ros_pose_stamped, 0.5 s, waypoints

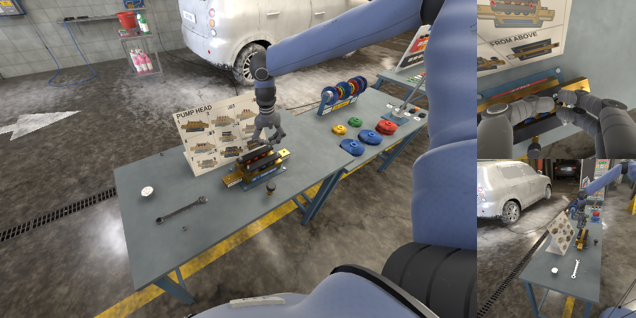R 726 -333 121, -2 -17 -98, -8 -98 17, 3, tips 0 -15 158, 15 11 160, -15 11 160. Base. Head -15 46. Camera 134 -27 696, 67 -18 -72, -26 -97 0
pose: {position: {x: 0.7259, y: -0.3328, z: 0.1208}, orientation: {x: 0.995, y: -0.038, z: -0.005, w: 0.088}}
gripper: {position: 0.0031}
thumb: {thumb_x: 0.0000, thumb_y: -0.0149, thumb_z: 0.1583}
index: {index_x: 0.0152, index_y: 0.0107, index_z: 0.1600}
middle: {middle_x: -0.0152, middle_y: 0.0107, middle_z: 0.1599}
base: {forward: 0.0000, left: 0.0000, turn_left: 0.000}
head: {pan: -0.261, tilt: 0.805}

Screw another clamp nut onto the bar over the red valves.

pose: {position: {x: 0.7253, y: -0.3323, z: 0.1153}, orientation: {x: 0.995, y: -0.039, z: -0.005, w: 0.087}}
gripper: {position: 0.0000}
thumb: {thumb_x: 0.0000, thumb_y: -0.0099, thumb_z: 0.1553}
index: {index_x: 0.0152, index_y: 0.0072, index_z: 0.1581}
middle: {middle_x: -0.0152, middle_y: 0.0073, middle_z: 0.1582}
